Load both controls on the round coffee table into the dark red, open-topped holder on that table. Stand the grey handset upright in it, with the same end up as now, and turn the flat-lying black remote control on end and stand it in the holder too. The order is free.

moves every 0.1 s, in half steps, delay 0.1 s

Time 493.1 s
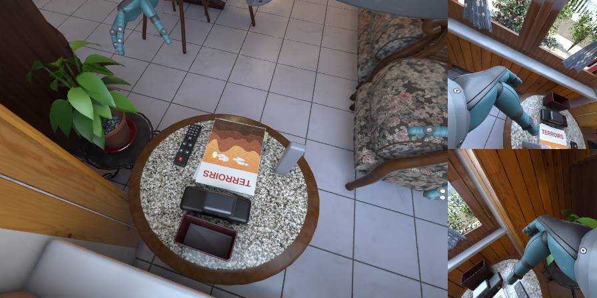C562 R450590374524557421406494467096t515488623i521606624m504606625r487607622e532601465 L590588293421561509488471595096t515512623i521394624m504394625r487393622e680613352

hold
B500495500
B500482500
B500466499
B500456499
B500457499
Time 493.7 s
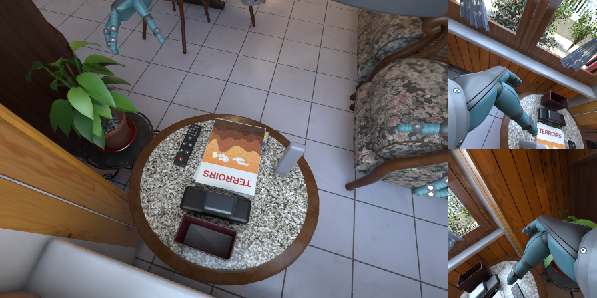C562 R443590377524556421406495467096t515488623i521606624m504606625r487607622e527601467 L583588296421561509488471595096t515512623i521394624m504394625r487393622e674613354

B500469500
hold
hold
hold
hold
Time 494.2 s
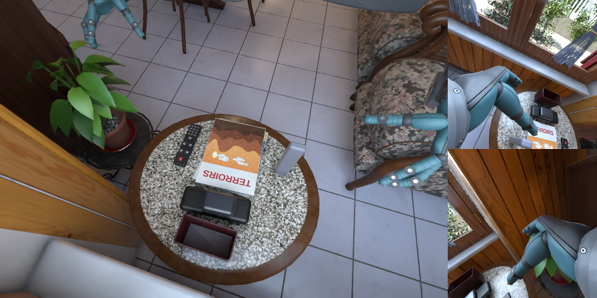C562 R432590380524557421406495467096t515488623i521606624m504606625r487607622e514601472 L572588299421561509488471595096t515512623i521394624m504394625r487393622e661613358

hold
hold
hold
hold
Rm500497500
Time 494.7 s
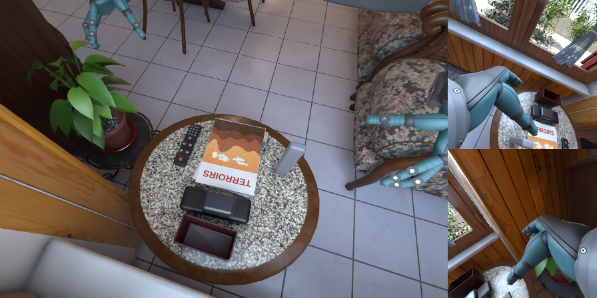C562 R432590380524557421406495467096t515488623i521606624m504606625r487607622e515601471 L572588299421561509488471595096t515512623i521394624m504394625r487393622e662613358

Ri498500500m500480498r500487501
Ri496500500m501453483r500460494
Ri495500500m502444459r502439468
Rm502461454r503449451
Ri498500500m501485467r503476453
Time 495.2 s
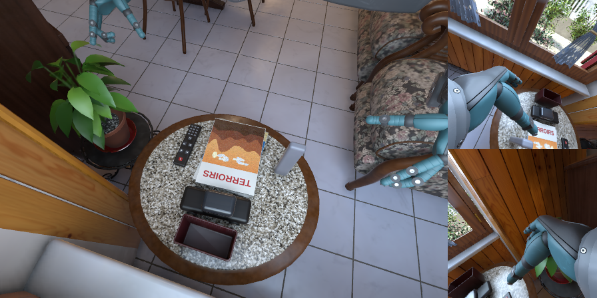C562 R432590380524557421406494467075t515488623i517605624m505550597r488552603e515601471 L572588299421561509488471595096t515512623i521394624m504394625r487393622e662613358

hold
hold
R513500500500492513500t500502501i500498501 L498508505500504500500t500498501i500502501m500502500r500502500
R529500499501482527500t500511501i500489501 L498518513497510499500t500489501i500512501m500512500r500512500
R547502500500470543500t500511501 L497530520496516500500m500512500r500512500
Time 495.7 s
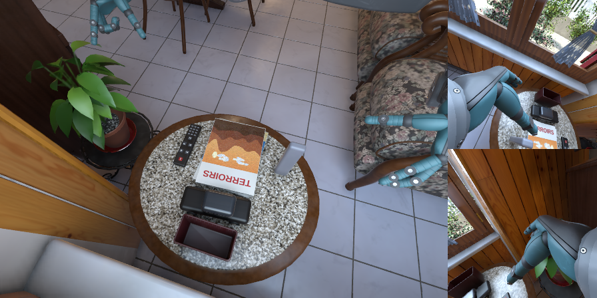C562 R434589380523558422407489464070t515489623i516604624m506544574r490540567e515601471 L572589300421561511490471595096t515511624i521396625m504395625r487395622e662613358

R556506500501462554500t500506501 L498538526494520501500t500487500i500512500m500512500r500512500
R561510500499460559500i500497500 L493548531494524501500t500495500i500502500m500501500
R562514497500458561500 L493552533492524502500t500488501i500506501m500504500r500507500
R562520497500458561500 L491554534488524504500t500495500i500504500m500505500r500504500
R560526498500458561500t500500499 L493556533487522505500i500503500m500505500r500503500
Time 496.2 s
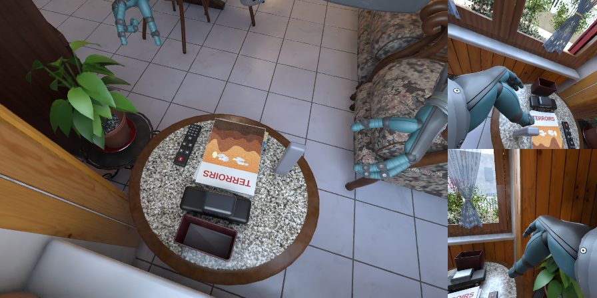C562 R448592380518569429438452438056t515497625i516593625m506544574r490540567e527603470 L570600307424562521508477597069t515493625i521411626m504408625r488411622e670613367

R557534497500458561500t500503499e536502490 L493558533487520505500i500502499m500504500
R554540496503458562500e523486513 L492560531487518505500t500488500i500505500m500504500r500501500
R552548495503458562500t499500500i500498500e512474532 L491560530486516503500t500501500i500501500m500502500
R548556497502458560500t499502500i499500500e510476531 L491560530484514504500
R546564496500458561500t500502500e507486517 L493554526485510501500
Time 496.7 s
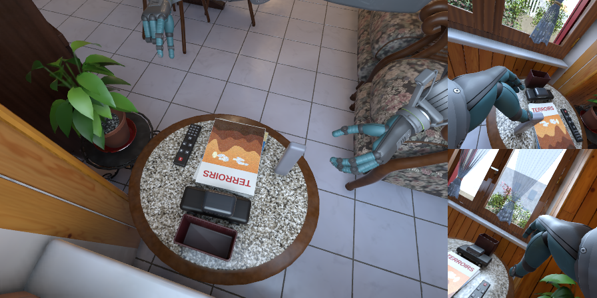C562 R462603380504575434495434425054t515499624i516592625m506544574r490540567e535601470 L568615315426562526525489596058t515488625i521415626m504414625r488413622e680610377

R544572493500458561500e500482521 L495548521487506500500
R540582490500458561500e495488516 L496538514488504499500
R534590491502458560500e496498505 L495530512491502500500
R528600490502460560500e495510491
R525606487502460560500e489508492 L498504501498500501500
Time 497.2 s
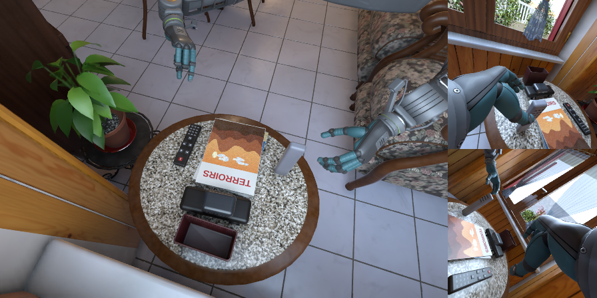C562 R471623378489573433554448434051t515502624i515593625m506544574r490540567e535598474 L567625320427564523530499595064t515493624i521414626m504414625r488413622e683608383

R520612487501460558500e468494512
R516614487502462555500e446484526
R508616489503466553500e434484525
R503612489502470546500e430490517
R502596490502474538500e446498501
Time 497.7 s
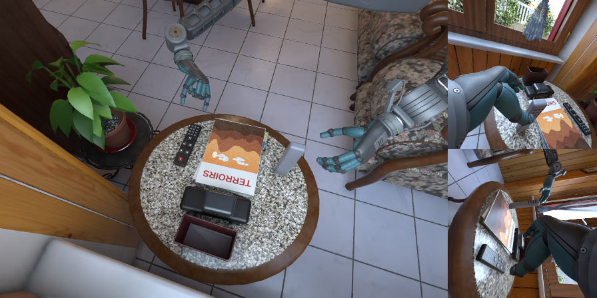C562 R475651374477565428589484458051t515502624i515593625m506544574r490540567e526597476 L566625320427564523530500595064t515493624i521414626m504414625r488413622e683608384

R500574491501480529500e469508489
R499540494e490508489
R501514497501498506500
hold
hold
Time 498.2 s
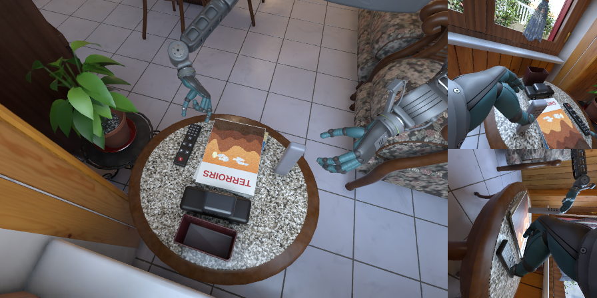C562 R475664372475561425595500469051t515502624i515593625m506544574r490540567e519598475 L566625320427564523530500595064t515493624i521414626m504414625r488413622e683608384

hold
R495510491t500506500i500494500 L486510503t500490500i500510500m500505500r500510500
R492524484500498500500 L470520507
R487538480t500502500i500499500 L455534513t500495500i500504500m500505500r500505500
R487544480500498500500t500509500i501492500m501500499r500500499 L447538514t500497500i500502500m500505500r500503500
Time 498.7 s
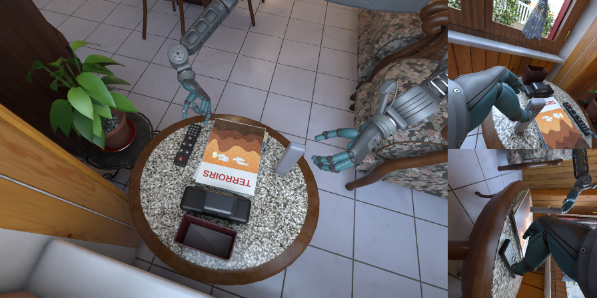C562 R474667370476561425595500469044t515506624i515588625m506544574r490540567e518599473 L563628321427564523530500595049t515485624i521422626m504418625r488421622e680609384

R492544484t500501500i500498500m501500500 L449538515t500499500i500502500m500501500
R497538490i500499500 L459532512t500489499i500509499m500502500
R498528496 L472524508t500496499i500504499m500502499
R502522499 L481518508t500501500i500498500m500503500
hold
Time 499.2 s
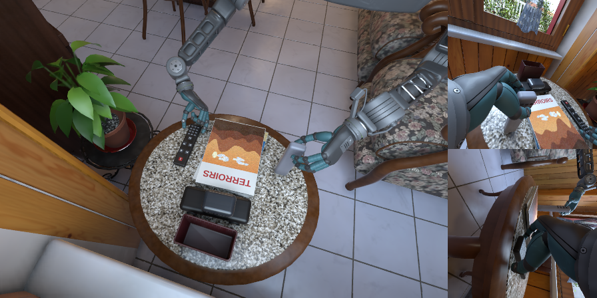C562 R472676367476561425595500470042t515508624i515586625m507544574r490540566e515604467 L552636323427564523530500595038t515478624i521428625m504422625r488423622e670614387

L496504502
R500502500
Rt502500500
Rt503500500
Rt502512500i501488500 Lt500488500i500512500m500512500r500512500
R502500499 L501500497
R504500498t502512500i501488500 Lt500489500i500513500m500513500r500513500
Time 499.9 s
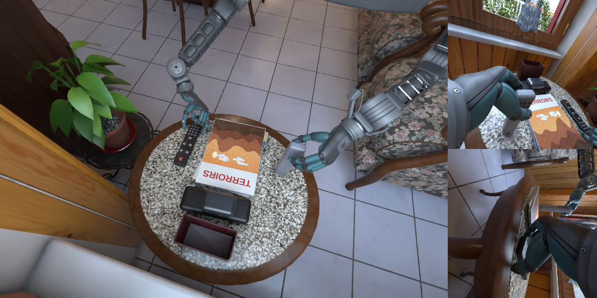C562 R472677368476561425595500470040t513508624i514585625m507544574r490540566e515605466 L552637324427564523530500595039t515481624i521426626m504426626r488426622e669614388

Rt501509500i500495500 Lt500491500m500506500r500506500
Rt501497500i500498500 Lt500501500m500501500r500506500
Rt502503499i501494499m500500499 Lt500493498i500503499m500501499r500503499
Rt503509499i502487498m500500497r500500497 L500500500t501487495i500507497m500503498
Rt502516497i502483496 Lt501481494i500508497m500504498r500502499
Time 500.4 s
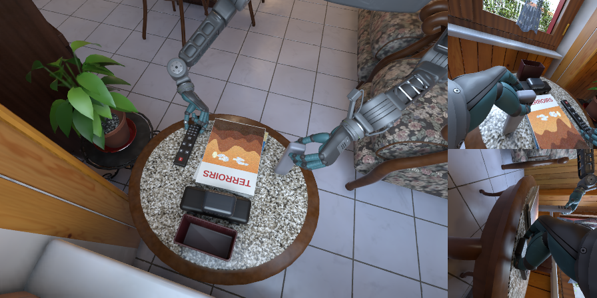C562 R473677367476561425595500470028t513516624i515575625m507544574r490540566e515605467 L552637323427564523530500595021t515474625i521437626m504437626r487439622e669614387

Rm500500497r500500497
Rt502518497i502483497m500500497r500500497 Lt500482495i499510497m500506498
Rm500500497r500500497
Rt503518497m500500497r500500497
hold
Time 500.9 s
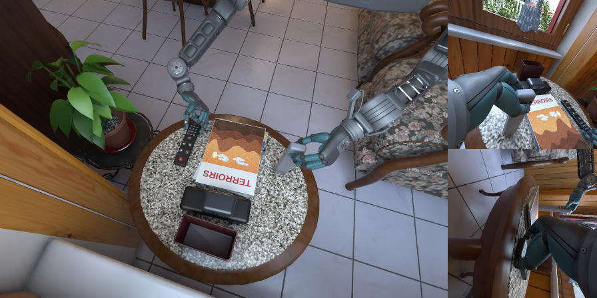C562 R473677367476561425595500470026t514518624i515573625m507544569r490540561e515605467 L552637323427564523530500595019t516471624i521437625m504437625r487438622e668614387

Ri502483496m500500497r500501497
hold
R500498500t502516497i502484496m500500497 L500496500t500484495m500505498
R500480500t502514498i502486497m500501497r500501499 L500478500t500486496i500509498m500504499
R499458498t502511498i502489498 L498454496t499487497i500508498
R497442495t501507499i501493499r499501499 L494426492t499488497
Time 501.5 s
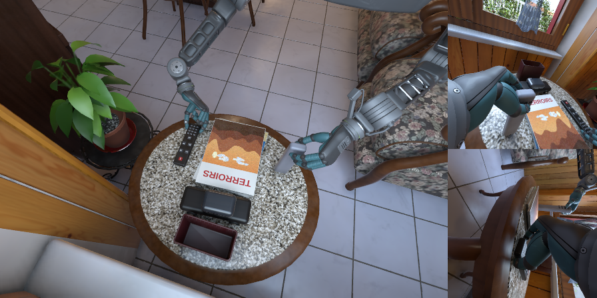C562 R473676367476562425595500470026t514517624i515573625m507544564r490541557e515604467 L552635323427564523530500595019t516471624i521437625m504437625r487438622e668614387

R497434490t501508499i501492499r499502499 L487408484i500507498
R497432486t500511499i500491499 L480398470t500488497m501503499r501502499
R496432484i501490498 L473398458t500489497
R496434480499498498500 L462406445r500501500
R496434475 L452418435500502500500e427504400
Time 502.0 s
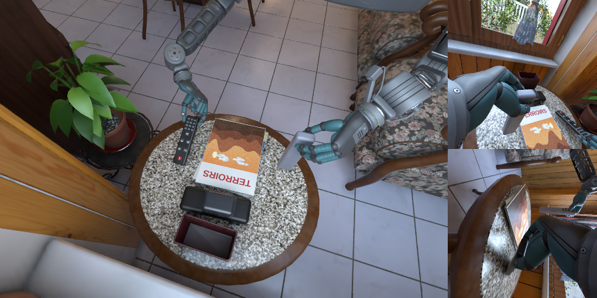C562 R472660365476562425595500469027t515517624i515574626m507545563r489544556e514600472 L548613318427564523529500596019t515472624i521437626m504437626r488438622e660617379

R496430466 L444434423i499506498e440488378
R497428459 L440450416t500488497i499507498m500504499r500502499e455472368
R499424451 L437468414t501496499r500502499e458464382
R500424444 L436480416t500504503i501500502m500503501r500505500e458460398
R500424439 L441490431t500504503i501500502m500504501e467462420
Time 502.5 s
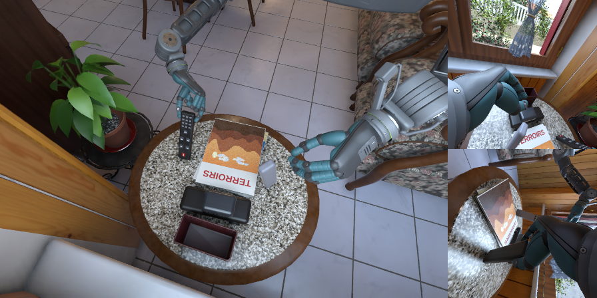C562 R472642356476562425595500470027t515517624i516573625m507545563r489544556e508599472 L534598299427564524531500595003t515461622i520444624m504441625r487440621e646614350

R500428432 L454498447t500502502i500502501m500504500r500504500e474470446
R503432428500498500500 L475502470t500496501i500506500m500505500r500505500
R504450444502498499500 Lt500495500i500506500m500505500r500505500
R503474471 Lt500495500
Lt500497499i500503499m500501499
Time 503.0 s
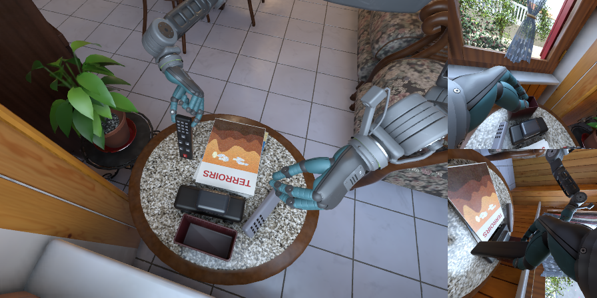C562 R472625340477562425595500470027t515517624i516573625m507545563r489544556e495601463 L525597287427564524531500595000t515461625i521447626m504447626r487447622e640607338

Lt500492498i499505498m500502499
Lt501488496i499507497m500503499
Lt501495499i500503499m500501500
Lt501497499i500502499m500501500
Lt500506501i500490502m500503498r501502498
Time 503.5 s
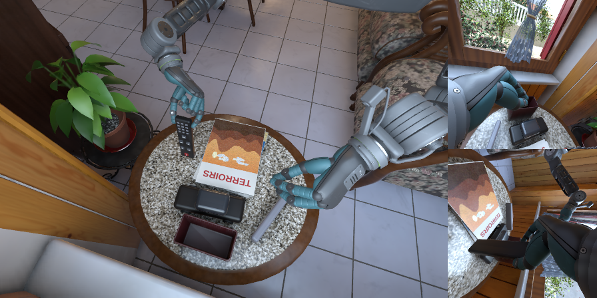C562 R472624339477562425595500470027t515517624i516573625m507545563r489544556e494601462 L525597288427564523530500595000t515458624i521449626m504450625r487449622e640607338

Lt500526503i500476503m501512479r502512487
Lt499539502i496454500m502511460r503517466
Lt501539499i495458497m501502457r501511456
Lt501529497i495471495m501496475r500498463
Lt501519496i497488496m500497491r501494479
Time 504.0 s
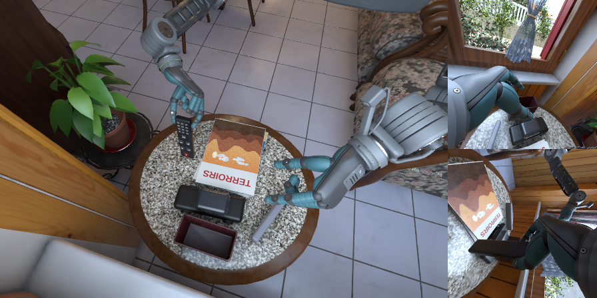C562 R472624340477562425595500470027t515517624i516573625m507545563r489544556e494601462 L525597288427564523530500595044t514494627i518406627m506462586r490466588e640607338

Lm500498496
Lr500499497
Lt500499500i500501500
R500490496 L501500497493506499500t500489501i500511500
R502478490502500499500 L504500495482514496500t500486501
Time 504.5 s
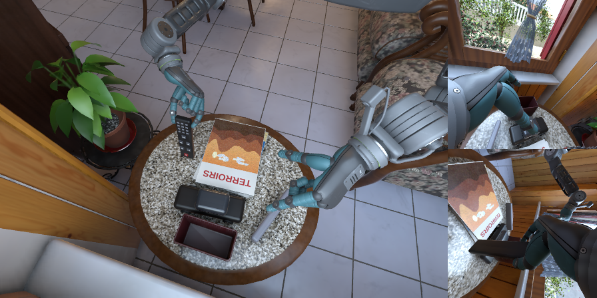C562 R472624340477562425595500470027t515517624i516573625m507545563r489544556e494601462 L525597288427564523530500595068t515512623i515399625m506457575r490460567e640607338

R502464478504500498500 L507500492469524492500t500486500i500508499
R503452467506498499500 L510502488458534488500t500488500i500509499
R502446456506498499500t499511498 L511508487450540486500t499493500i499506500
R503446446506498499500 L513514486447540485500t500494500i500506500
R505454441505500497500 L511520487447542485500t500495500i500504500m500500499r500500499
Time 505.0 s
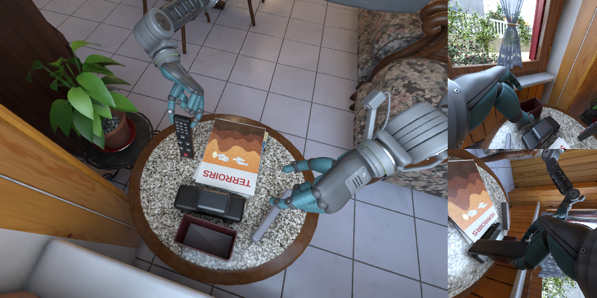C562 R473615334478565427596500471027t515517624i516573625m507545563r489544556e486601456 L527598286438576519552522582041t515492624i515415625m506457575r490460566e647602331

R505458436505498497500 L510526488447542485500t500491500i500508500m500500497r500500497
R506464434505498497500 L510532488447542485500t500498500i500503500m500500499r500499500
R504466430e458496420 L511540490448542487500t500502500i500498500m500500501r500500501
R506472429505500497500e466498418 L508548489448542487500
R508476428505498497500e472494416 L508556489447542485500
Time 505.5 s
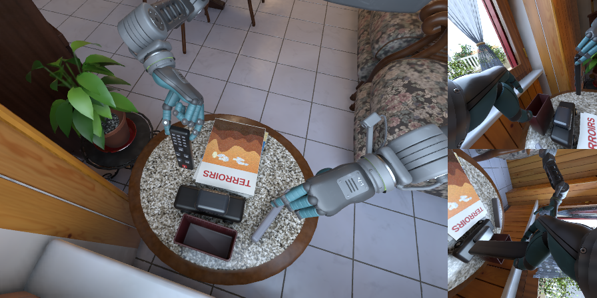C562 R474605318479569430596500471027t514517624i516573625m507545563r489544556e473599439 L530606282452588500580543542033t515487624i515421625m506457573r490460566e655593323

R507480427506498499500e476492415 L505562488447542485500
R506482425504498500500e485492415 L503570489447542485500
R507486427504500498500 L503580489447542485500
R506488429505500497500 L502588487444542484500
R505494441 L500596487445542486500
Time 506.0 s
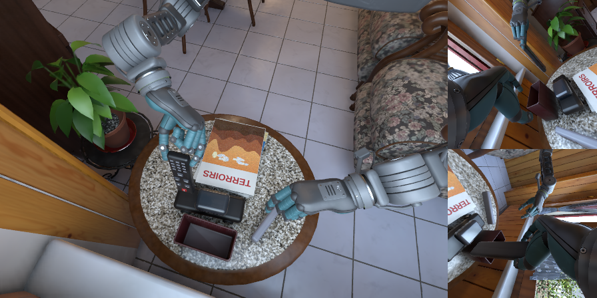C562 R476600299481572434596500472027t514517624i516573625m507545563r489544556e468598417 L532622279460588475592539490037t515489624i515418625m506457574r490460566e657587318

R504496453504498498500 L496604488447542485500
R503498471 L494608489450540486500
L494610489451538485500
R499500498 L494596489458532488500
L495578494468524490500
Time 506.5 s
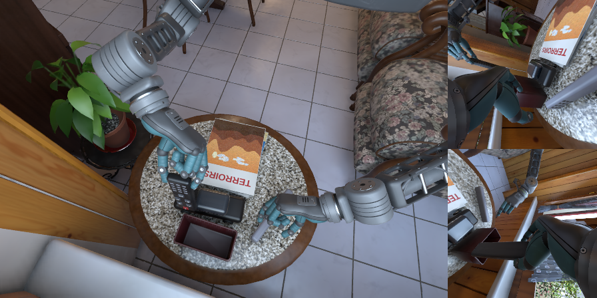C562 R477599289482575436596499473027t514517624i516573625m507545563r489544556e468596406 L531648275457577453583513446037t515489624i515418625m506457574r490460566e649591319

L495550496479516495500
hold
Rt502511499 L499502498497502499500
hold
hold
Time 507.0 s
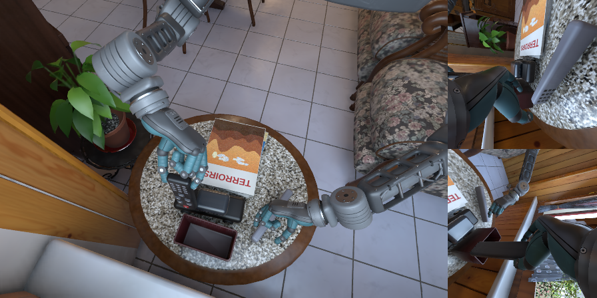C562 R477599289482574436596499473027t514517624i516573625m507545563r489544556e468596406 L530659274454571446576501435037t515489624i515418625m506457574r490460566e643594322

R500498479502500499500 L496506497t500495500i500505500
R502500456 L491512496
R505502427504500498500 L486522494t500495500i500505500
R506512416505500497500 L484526495500502500500t500497500i500503500r500500499
R504540430504498495500 L486534498t500493499i500507499m500500497r500500498
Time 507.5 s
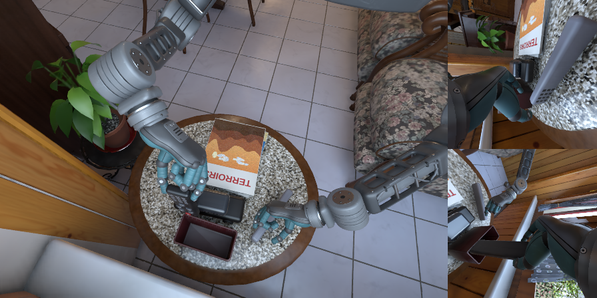C562 R477600281483576437596499472027t515517625i516573625m507545563r489544556e469595398 L528661273454571446576500435030t515485624i515423625m506457574r490460566e640595323

R500572457503498496500t499511498 L487534498t500499500i500502500m500500499r500499500
R499594485 L493534499i500499500m500500501r500500501
R501600497 L494528501m500500502
R501600502500502500500 L497522499
R500596500 L499516498
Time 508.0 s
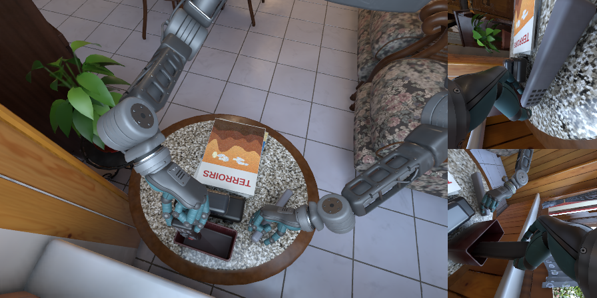C562 R478617271485578439596498474027t514517624i516573625m507545563r489544556e475596390 L525669273453571447575501434026t515482624i515424625m506457574r490460566e632598326

R500582500 L500514500
R501566502 L500512500
R501546502
R498532501 L499502498
hold
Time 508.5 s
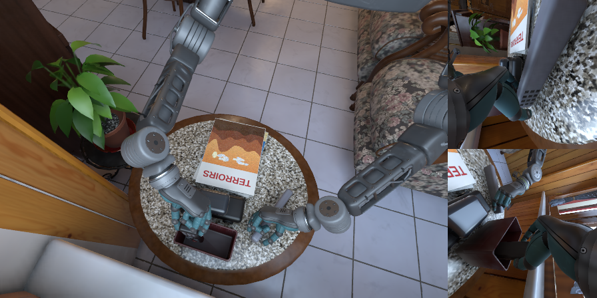C562 R478636271485578439596497473027t514517624i516573625m507545563r489544556e479600392 L525673273453571447575501434027t515483624i515424625m506457574r490460566e629599328

R498510501t503510499
hold
hold
hold
R499504503t502505500i501494500 Lt500495500i500504500
R499500503t499500500i500500501
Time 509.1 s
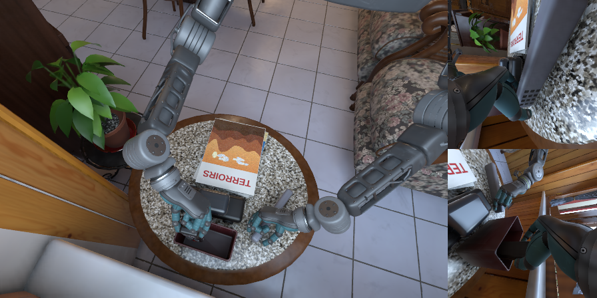C562 R478637271485577438596497473026t512518624i515574625m507545563r489544556e480600391 L525673272453571447575501434027t515483624i515424625m506457574r490460566e629599328

Rt500498500i500502500 Lt500495500i500504500
R500498504t500496500i500504500 Lt500496500i500504500
R501486511t501489500i500510499m500499503r500499502 Lt500496500
R504470520t502486500i500515499m500499506r500499505 Lt500496500i500504500
R508454537t502489500i500511500 Lt500496500i500504500
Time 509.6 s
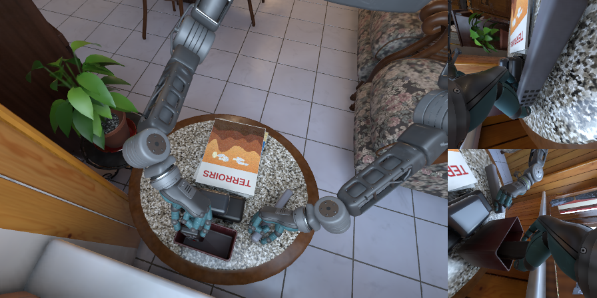C562 R478636272485578439596498473034t512513624i515580626m507544563r489543556e479600392 L525673272453571447575501434018t515476624i515430625m506457574r490460566e629599328

R514442552t502495500m499500506r500499505 Lt500496500
R518436565m499500506r500499505e481506562 Lt500496500i500504500
R520436577e483506570 Lt500496500i500504500
R522444585r501499503 Lt500496500i500504500
R525452591 Lt500497499i500503499
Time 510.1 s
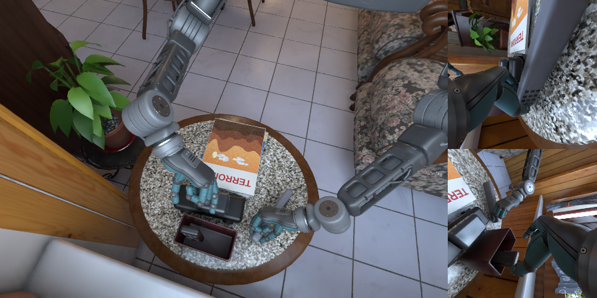C562 R481622285485578439596498473049t515503624i515591626m506544573r489541564e474602406 L525673272453571447575501434010t515471625i516434625m506457574r490460566e629599328

R527462594 Lt500491497i501509497m500500497r500500497
R526470593 L500496500t501485495i502514495
R523482578 L500480500i502514496m500500497r500500497e517490484
R517490559 L501458502t501485495i502514496m500500497r500500497
R510496531 L503442501m500500497
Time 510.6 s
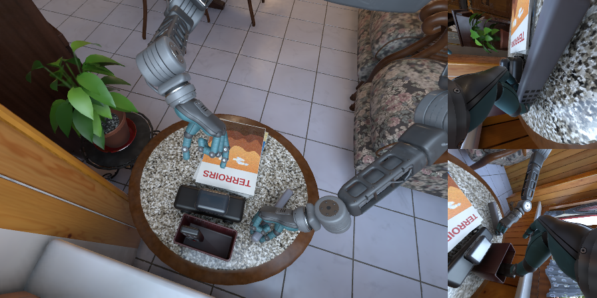C562 R488613308485578439596498473049t515503624i515591626m506544574r490541565e471600427 L525671273453571447575501434008t515469624i516436625m506457571r490460563e630598327

L506434503t501486496m500500497r500500497
L506432508m500500497r500499497
L507430510
L508432511m500500497r500499497
L508430511
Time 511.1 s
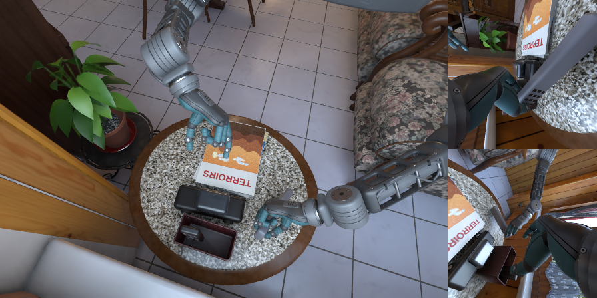C562 R489613312485578439596497473049t515503624i515591626m506544574r490541565e471600431 L526655274454571447576500434008t515469624i516435625m506456567r490459559e642592320

L509426513m500500497r500499498
L507418514e533464476
L507412512
L504404512500502500500m500499499r500499499
L500402509
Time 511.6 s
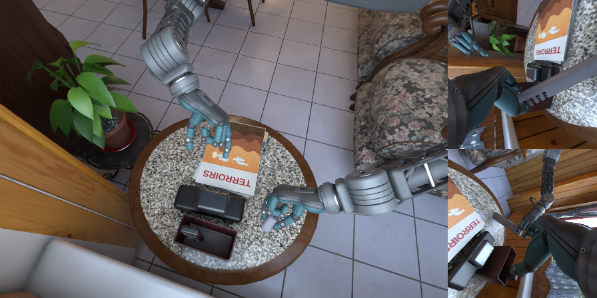C562 R489613312485578439596497473049t515503624i515591626m506544574r490541565e471599431 L529636277454571447576500435008t515469624i516435625m506456563r490458556e651584315

L494402505500500500500
L486402498497490504500
L477404494493480504500
L468410490489472506500
L458416484489470506500
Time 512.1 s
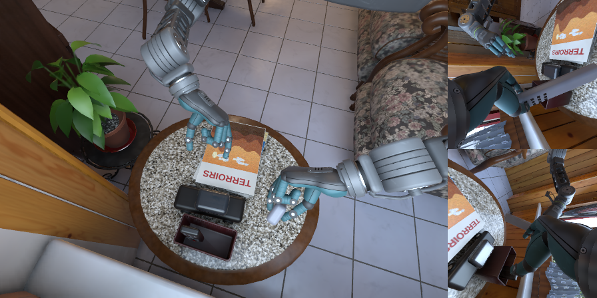C562 R489613312485578439596497473049t515503624i515591626m506544574r490541565e471599431 L527611278456569442579499439009t515469624i516435625m506455563r490457556e652577310

L449428477489468508500
L447436472487466509500
L457460478488468507500
L471480488491476505500
L486494496495486503500
